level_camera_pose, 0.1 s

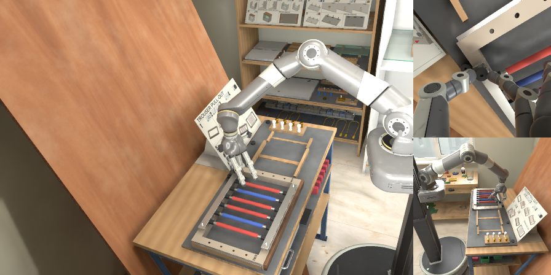R -10 1112 1318, 2 100 -4, 50 -5 -87, 19, tips 0 -23 175, 30 111 168, 0 19 177, -30 109 169. Base. Camera 2060, -7 58 81, 99 12 0
R497778579502600496550495413019t500500500i500500500m500500500r500500500 B500500500

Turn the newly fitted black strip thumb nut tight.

R497778579500600495505495400005t500508498i500492505m500489496r500492505
